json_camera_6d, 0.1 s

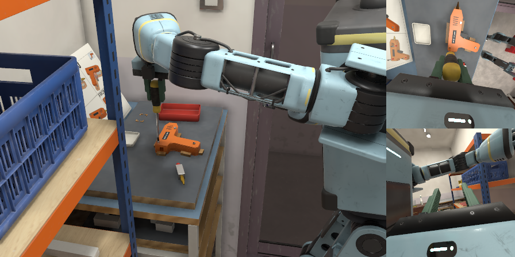R 194 -108 1076, -43 -4 -90, -87 -27 42, 52. L -111 -96 1179, 4 83 55, 95 14 -28, 29. Base. Camera 1571, 0 -87 -49
{"right": {"position": [0.194, -0.108, 1.076], "rotation": [0.261, -0.962, -0.078, -0.866, -0.270, 0.421], "gripper": 0.052}, "left": {"position": [-0.111, -0.096, 1.179], "rotation": [0.313, -0.533, 0.786, 0.949, 0.144, -0.280], "gripper": 0.029}, "base": [0.000, 0.000, 0.000]}

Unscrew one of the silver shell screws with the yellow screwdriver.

{"right": {"position": [0.193, -0.108, 1.077], "rotation": [0.261, -0.962, -0.078, -0.866, -0.269, 0.421], "gripper": 0.052}, "left": {"position": [-0.111, -0.093, 1.183], "rotation": [-0.151, -0.564, 0.812, 0.989, -0.087, 0.123], "gripper": 0.000}, "base": [0.000, 0.000, 0.000]}
